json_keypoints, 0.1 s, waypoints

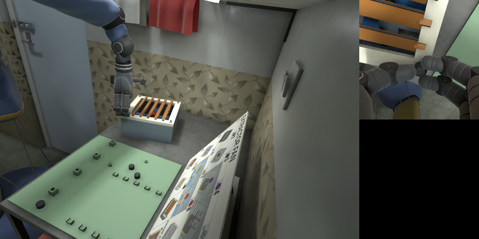R 475 -609 110, -1 -1 -100, -63 -77 2, 4, tips 0 -16 159, 15 12 161, -15 10 160. Base. Camera 142 -1279 521, 60 62 -50, 76 -65 11
{"arm": {"points": [476.1, -607.8, 230.2, 482.8, -600.0, 110.0, 467.5, -618.9, 110.4], "thumb": [0.0, -16.0, 159.0], "index": [15.2, 11.8, 161.2], "middle": [-15.2, 10.0, 160.0]}, "base": [0.0, 0.0, 0.000]}

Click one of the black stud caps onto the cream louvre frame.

{"arm": {"points": [476.0, -607.9, 232.2, 485.5, -596.8, 112.0, 464.8, -622.2, 112.5], "thumb": [0.0, -21.1, 159.1], "index": [15.2, 16.7, 161.4], "middle": [-15.2, 14.7, 160.2]}}
